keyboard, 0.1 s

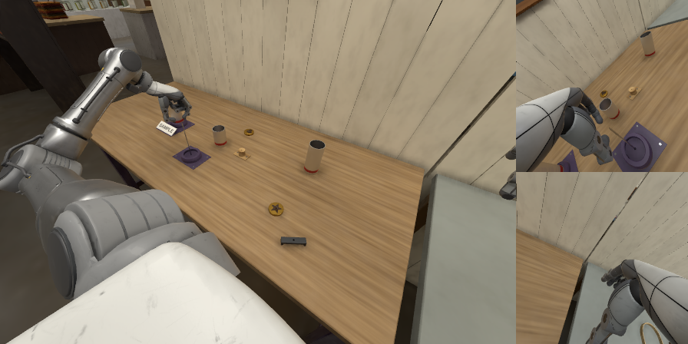R 407 212 219, 0 100 0, 80 0 60, 104, tips 9 -10 133, 25 112 135, 7 113 135, -11 113 131. L -297 369 655, 3 100 0, -81 3 -58, 12, tips 16 -31 122, 18 -71 124, 7 -47 81, -11 -44 72. Base. Camera 545, 0 70 71, 100 0 0

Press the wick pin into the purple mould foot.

L> d9 r4 s7 k1 e1 z8 thumb -1 3 0 index 0 -4 0
